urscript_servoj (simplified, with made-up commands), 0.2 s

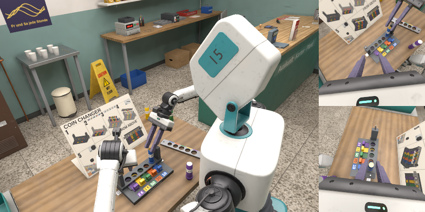R joints 88 48 -86 112 -83 57 -11, 462 -48 138, 16 57 -80, 96 -28 0, 31. L joints 74 62 -49 124 -87 86 11, 438 177 223, 34 -40 -85, -77 -64 0, 52. Torso joints 313. Base. Camera -29 600 878, 46 -71 -53, -86 -51 -6
right: servoj([1.5412, 0.8348, -1.5038, 1.9612, -1.4541, 0.9945, -0.1984])
right: rq_move(193)
left: servoj([1.2916, 1.0754, -0.8478, 2.1678, -1.5183, 1.4944, 0.1887])
left: rq_move(152)
set_torso([0.313])
set_base([0.000, 0.000, 0.0000])

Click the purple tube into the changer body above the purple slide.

right: servoj([1.6150, 0.8882, -1.4689, 2.0136, -1.4349, 1.0622, -0.0809])
right: rq_move(177)
left: servoj([1.2680, 0.9694, -0.8846, 2.1732, -1.5023, 1.4954, 0.0701])
left: rq_move(149)
set_base([0.000, 0.000, 0.0001])
